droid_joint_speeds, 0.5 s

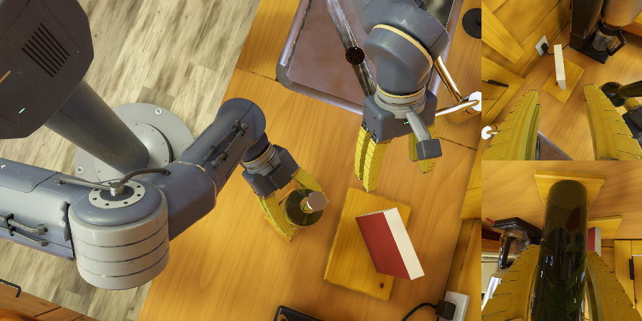R joints 113 -16 -133 101 -152 93 -66, 630 93 124, 83 -18 -53, 21 98 0, 71. L joints 75 41 -47 101 -141 107 -19, 694 216 295, 49 -35 -80, -58 -81 0, 76. Camera 545 -32 1002, -9 16 -98, 81 58 2

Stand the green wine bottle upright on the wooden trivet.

[0.00, 0.00, 0.00, 0.00, 0.00, 0.00, 0.00, 0.00, 0.00, 0.00, 0.00, 0.00, 0.00, 0.00, 0.00, 0.32]
